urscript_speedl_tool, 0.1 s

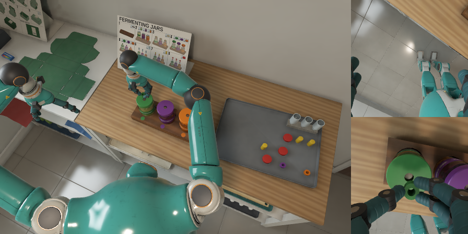R -216 903 591, 2 100 0, 98 -2 -20, 11, tips 0 -14 144, 12 14 145, -12 15 146. L -503 747 416, 0 100 0, 99 0 12, 126, tips 0 75 145, 12 -74 147, -12 -74 147. Base. Camera 1088, -6 89 46, 100 7 0

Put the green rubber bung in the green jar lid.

speedl(in_tool([-0.001, -0.001, 0.006, 0.00, 0.00, 0.00]), a=5) # right
rq_move(255) # right
set_thumb([0.000, -0.010, 0.007]) # right
set_index([0.000, 0.000, 0.000]) # right
set_middle([0.000, 0.010, 0.000]) # right
speedl(in_tool([0.000, 0.000, 0.000, 0.00, 0.00, 0.00]), a=5) # left
rq_move(0) # left
set_thumb([0.000, 0.000, 0.000]) # left
set_index([0.000, 0.000, 0.000]) # left
set_middle([0.000, 0.000, 0.000]) # left
set_base([0.000, 0.000, 0.00])
